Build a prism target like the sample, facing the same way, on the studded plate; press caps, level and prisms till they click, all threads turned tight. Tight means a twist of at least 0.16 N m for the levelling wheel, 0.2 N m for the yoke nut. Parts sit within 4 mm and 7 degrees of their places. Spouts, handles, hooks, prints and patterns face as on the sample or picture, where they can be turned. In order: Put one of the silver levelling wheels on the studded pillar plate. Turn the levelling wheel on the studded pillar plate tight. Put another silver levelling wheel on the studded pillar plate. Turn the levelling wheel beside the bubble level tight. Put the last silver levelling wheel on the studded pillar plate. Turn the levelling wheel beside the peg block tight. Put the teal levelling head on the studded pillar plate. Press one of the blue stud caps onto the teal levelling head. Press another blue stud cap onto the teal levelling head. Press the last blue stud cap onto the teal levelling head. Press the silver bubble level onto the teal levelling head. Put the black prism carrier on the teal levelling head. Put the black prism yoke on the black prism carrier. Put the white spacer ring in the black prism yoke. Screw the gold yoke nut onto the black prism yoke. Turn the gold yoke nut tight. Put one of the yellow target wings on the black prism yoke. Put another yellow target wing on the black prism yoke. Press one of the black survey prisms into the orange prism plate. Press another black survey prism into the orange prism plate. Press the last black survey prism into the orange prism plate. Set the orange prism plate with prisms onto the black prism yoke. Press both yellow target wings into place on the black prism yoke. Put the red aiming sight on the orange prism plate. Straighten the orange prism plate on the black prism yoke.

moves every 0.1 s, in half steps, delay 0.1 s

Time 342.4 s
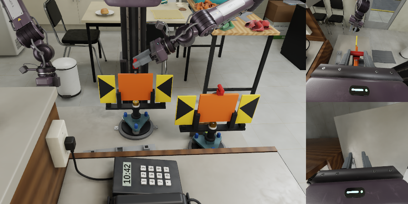C536 R401652446502594466494534594028e354544515 L485608463413549495495500600039e603555512

L503524503
L502520501
L501512504
hold
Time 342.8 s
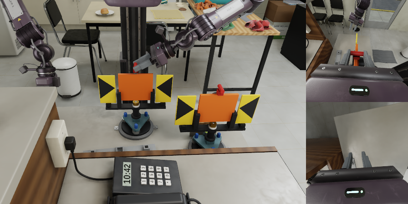C536 R402652446502594466494534594028e354544515 L485613463413549495495501600039e603557512

hold
hold
L500512500
L498520499
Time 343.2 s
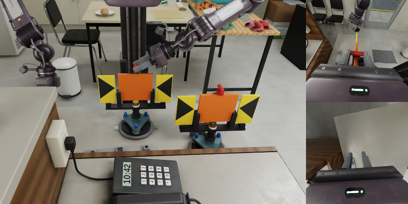C536 R401652446502594466494534594028e354544515 L485614464413549495495501600039e603557512

hold
L500508502
hold
hold
L505504503501500498512
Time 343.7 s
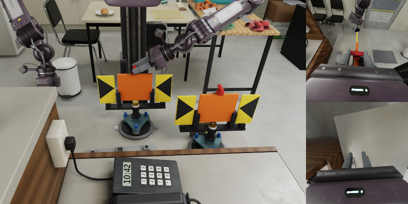C536 R402652446502594466494534594028e354544515 L485615463413548495495501600039e602558512

L505500503
hold
L502500501
hold
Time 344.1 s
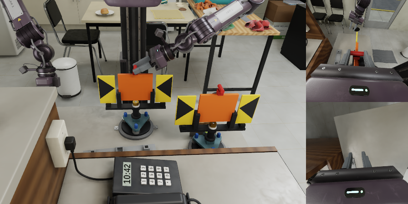C536 R402652445502594466494534594028e354545515 L485615463413549495495500600047e602558512

hold
hold
hold
L515496503498500492500
L532494503498500484500
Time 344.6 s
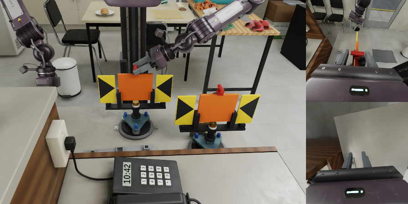C536 R401652446502594466494534594028e354544515 L485615463413549495495500600051e602558512

L544500504498500476500
L547512505498500474500
L542528504498498476500
L532538505499498480500
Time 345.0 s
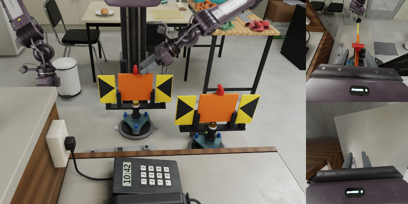C536 R401652446502594466494534594028e354544515 L494616463422563494495503600051e605552513

L519540504499500488500
L509534504
L505518503
hold
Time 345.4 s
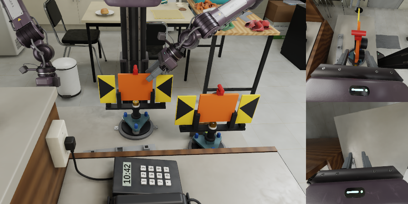C536 R402652445502594466494534594028e354544515 L498624464429570493495504600051e604553513

hold
L500500502500500498460
L500500502500500500460
L500498502500500500460
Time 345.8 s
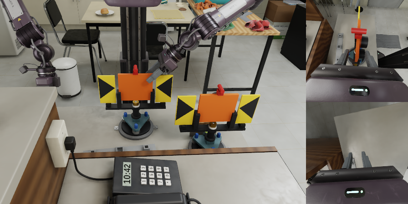C536 R402652446502594466494534594028e354544515 L499625464430571493495504600051e604553513

hold
L500498502500500500460
L500500502500500500471
L500500502
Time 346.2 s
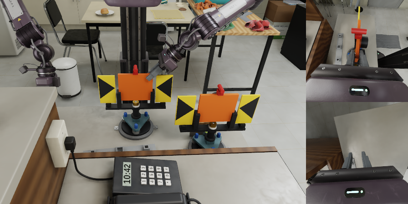C536 R402652445502594466494534594028e354544515 L499625464429571494495504600011e604553512

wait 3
L500498502
L500496502
L500492502
L500490500506500501500
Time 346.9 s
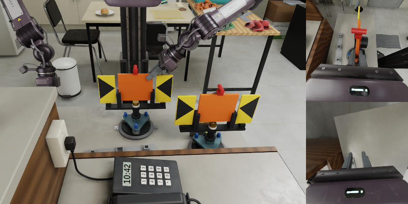C536 R401652445502594466494534594028e354544515 L499625464430571494495504600010e604553512

L500492498511498502500
L500496500507498502500
L500502502
L501502504
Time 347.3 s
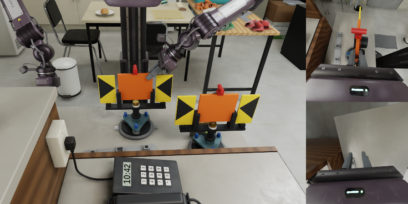C536 R402652445502594466494534594028e354544515 L498624463430572497494499600010e604554511

L501502504
hold
hold
hold
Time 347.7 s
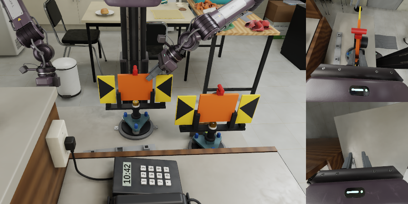C536 R402652446502594466494534594028e354544515 L498625463430571496494499600010e603554511

L501500504502500500524
hold
hold
hold
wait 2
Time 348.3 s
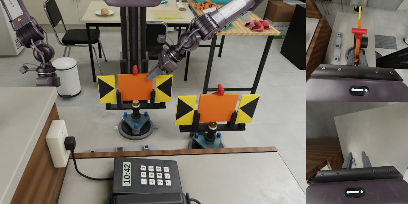C536 R402652445502594466494534594028e354544515 L498625463430571497494498600019e604554511

hold
hold
hold
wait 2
L502480501
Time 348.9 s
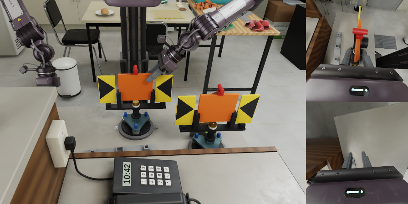C536 R401652445502594466494534594028e354544515 L498625463430571497494498600034e603554511

L507458502
L517440504
L524428505
L532424505
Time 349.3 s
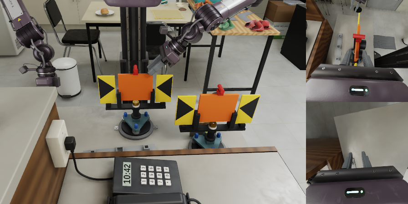C536 R401652445502594466494534594028e354544515 L501615464430571497493498600034e606550512

L534430504
L530446503
L523466503500502502500
L513482501
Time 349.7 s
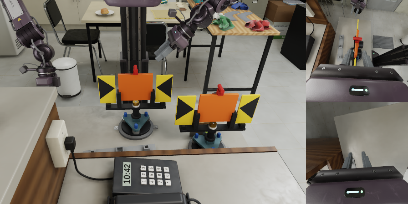C536 R402652446502594466494534594028e354544515 L507601464430571497494498600034e610541517

hold
hold
hold
L501500504
hold
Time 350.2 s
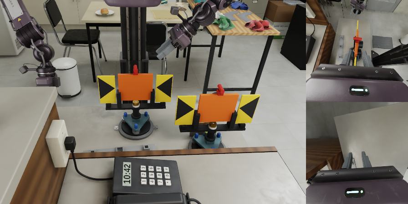C536 R402652445502594466494534594028e354544515 L508600464429571497494498600034e610539518

hold
hold
hold
hold
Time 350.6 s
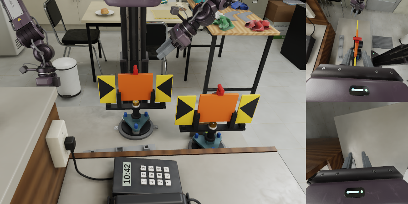C536 R402652446502594466494534594028e354544515 L508600464429571497494498600034e610539518

hold
hold
hold
hold
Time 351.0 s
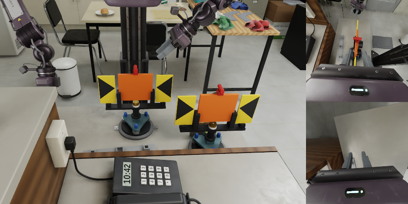C536 R402652445502594466494534594028e354544515 L508600464429571497494498600034e610539518

done
